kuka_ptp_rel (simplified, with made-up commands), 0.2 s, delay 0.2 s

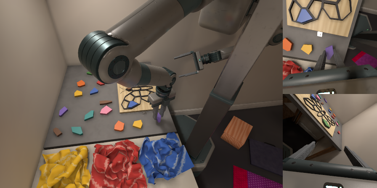R joints -46 23 -25 116 118 -1 12, 232 -85 57, 74 54 -40, 65 -39 66, 128. L joints 32 74 -121 136 2 -59 -106, 99 371 37, 0 0 -100, -39 -92 0, 31. Torso joints 927. Base. Camera -126 853 691, 42 -59 -69, -78 -62 5

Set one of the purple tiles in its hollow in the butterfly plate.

R: PTP_REL {A1 -0.08, A2 -0.09, A3 0.11, A4 -0.01, A5 -0.03, A6 -0.13, A7 -0.05}
L: PTP_REL {A1 0.86, A2 -2.81, A3 6.77, A4 -1.32, A5 8.14, A6 -2.54, A7 16.02}
L: GRIP(25.7)
